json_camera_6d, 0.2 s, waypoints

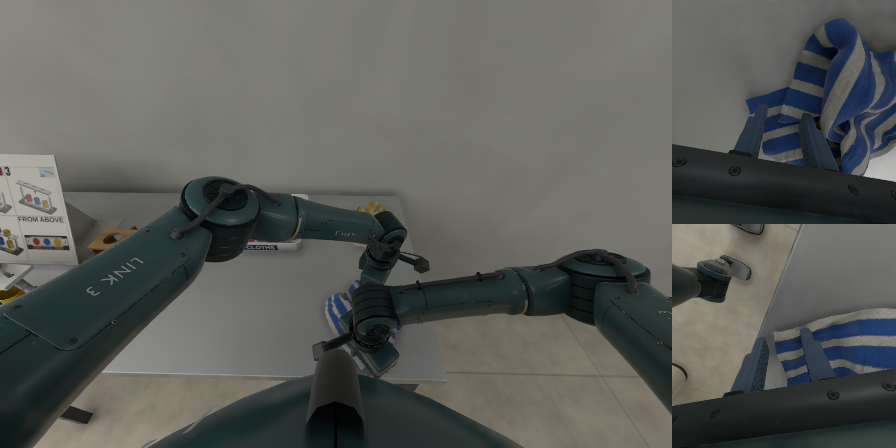R 55 278 516, 0 73 68, -58 -56 60, 36. L 98 166 630, 0 73 68, -50 59 -63, 36. Base. Head 0 43. Camera 577, 0 -73 -68
{"right": {"position": [0.055, 0.278, 0.516], "rotation": [-0.816, 0.393, -0.424, -0.578, -0.557, 0.596], "gripper": 0.036}, "left": {"position": [0.098, 0.166, 0.630], "rotation": [0.868, 0.339, -0.364, -0.497, 0.593, -0.633], "gripper": 0.036}, "base": [0.000, 0.000, 0.000], "head": [-0.001, 0.750]}

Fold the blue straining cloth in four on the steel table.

{"right": {"position": [0.055, 0.284, 0.522], "rotation": [-0.815, 0.394, -0.425, -0.580, -0.556, 0.595], "gripper": 0.036}, "left": {"position": [0.098, 0.172, 0.636], "rotation": [0.866, 0.341, -0.367, -0.501, 0.592, -0.631], "gripper": 0.036}, "base": [0.000, -0.001, 0.000], "head": [0.003, 0.750]}
